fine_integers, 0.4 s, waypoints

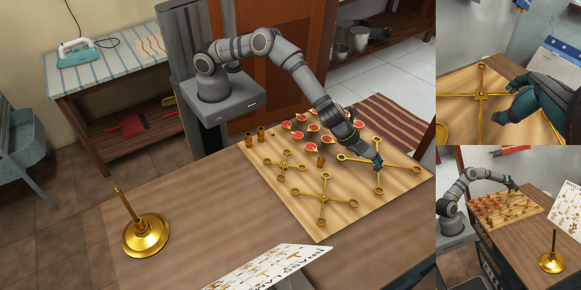R 637 265 76, -6 38 -92, 99 15 -1, 54, tips 13 6 104, 18 72 105, 4 73 105. Base. Camera 1013 -363 830, -66 24 -71, 44 89 -12
63743,26533,7608,-18422,-21320,-3620,5389,1288,597,10415,1761,7201,10502,358,7291,10542,0,0,0

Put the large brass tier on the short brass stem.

64156,32103,2800,-17916,-21752,-3548,5371,1213,616,10413,1757,7267,10499,362,7296,10538,6,-4,1
